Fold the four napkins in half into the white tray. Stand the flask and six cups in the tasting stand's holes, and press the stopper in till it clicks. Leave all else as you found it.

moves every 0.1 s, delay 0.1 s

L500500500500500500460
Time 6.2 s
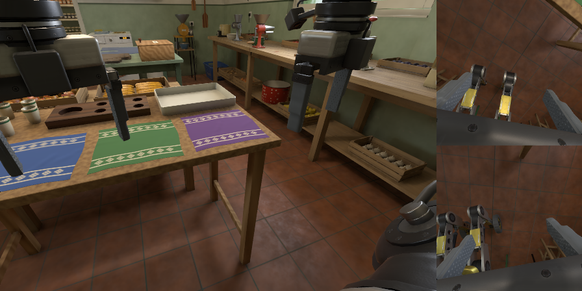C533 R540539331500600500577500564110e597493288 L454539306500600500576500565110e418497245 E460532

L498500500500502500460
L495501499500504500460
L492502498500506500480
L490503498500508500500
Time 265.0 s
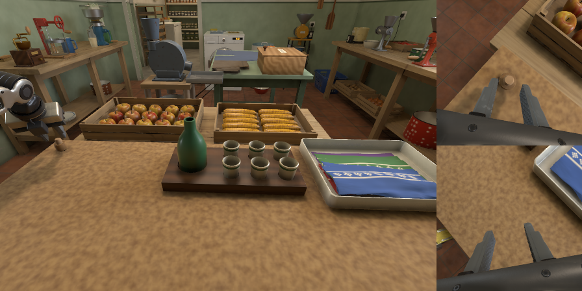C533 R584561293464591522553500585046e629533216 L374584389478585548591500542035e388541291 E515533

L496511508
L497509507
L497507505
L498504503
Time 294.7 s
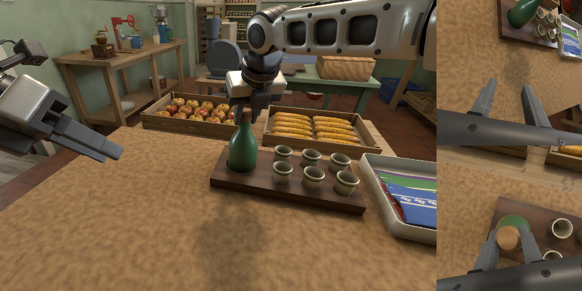C533 R515558365491591540597500522030e559504283 L460547314562574528575455452039e373532257 E515533

hold
R500500500
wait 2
R500494498
R501487495
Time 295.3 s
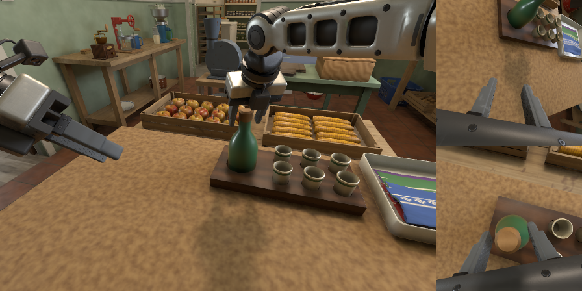C533 R515559365491591540597500522055e559504283 L460547314562574528575455453039e373532257 E515533

R502481492e503486493
R502478490
R504477486
R507478481
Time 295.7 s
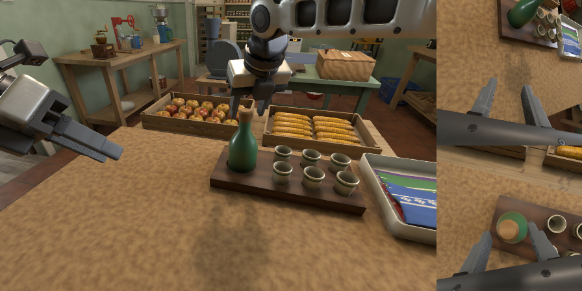C533 R515551362491591540597500522055e560499280 L460547314562574528575455452039e373532257 E515533

R513483476
R516490471501500500500e527479478
R518495468e529479475
R519496467501499500500e530483474
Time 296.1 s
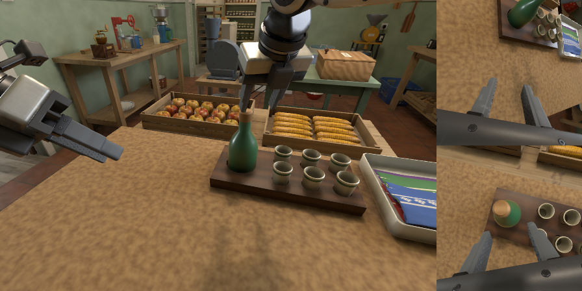C533 R520544352491591541597500522055e570490273 L460547314562574528575455452039e373532256 E515533

R520497467e529487474
R520498467501499500500e528489473
R519497467e527491472
R520497467501499501500e526493471
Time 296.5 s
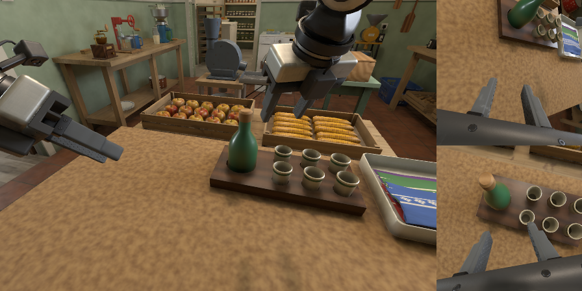C533 R529542337490590543597500524055e583484261 L460547314562574528575455453039e373532256 E515533

R520497467
R520497467
R519497468500500500500
R518497470501500500500
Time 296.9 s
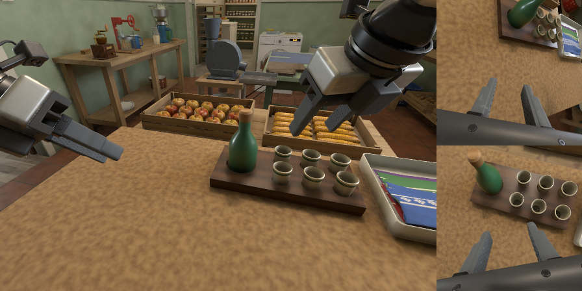C533 R538541323489589544597500524055e594482248 L460547314562574528575455452039e373532257 E515533

R516498473e524511479
R513498477500499500500
R511499483500499500500
R508499487
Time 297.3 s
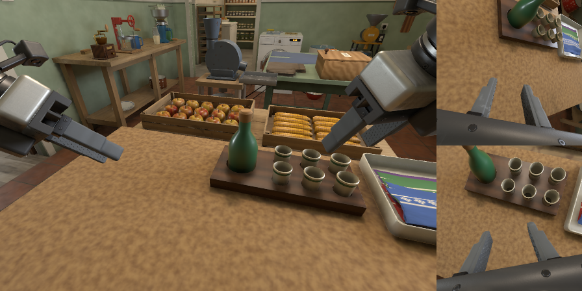C533 R545540311488589545597500525055e604485238 L460547314562574528575455453039e373532256 E515533

R504499493
hold
R500500500
hold
R500500499500500500540 L499500500500500500540
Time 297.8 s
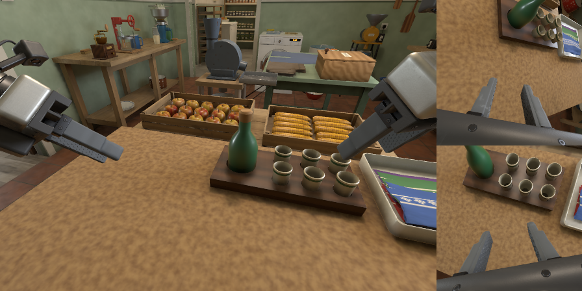C533 R547539307488588545597500525055e607487234 L460547314562574528575455453039e373532257 E515533

R501500494500500500540 L496500498500500500540
R503500489500500500535e508507494 L492500496500500500540
R504500485e512511493 L489500495500500500536
R504501484e511510491 L487500495
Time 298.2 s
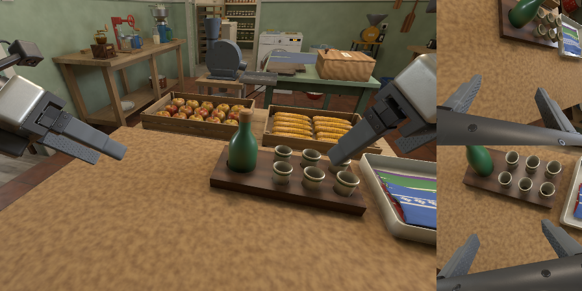C533 R548539305488588545597500525109e609488233 L458547313562574528575455452083e373532254 E515533

R504500484 L488500495
R503500487 L490500495
R502500492 L494500497
hold
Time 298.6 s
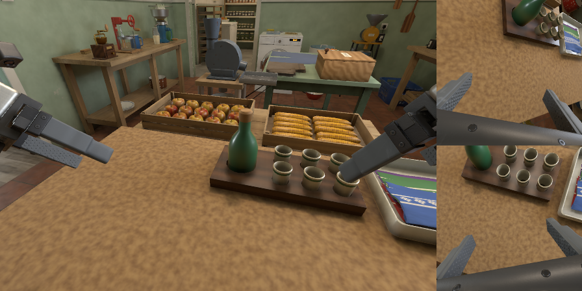C533 R550539298488588545597500525110e613491229 L453547311562574528575455452110e372531247 E515533

hold
hold
hold
hold
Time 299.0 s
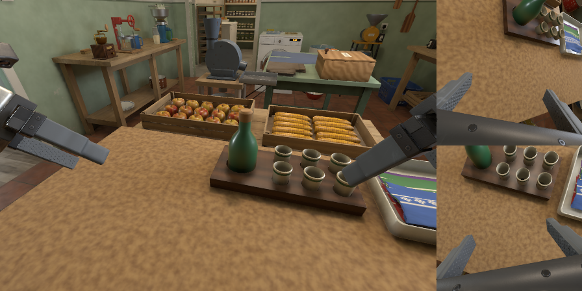C533 R550539298488588545597500525110e613492228 L452547311562574528575455452110e372531246 E515533

hold
hold
hold
hold
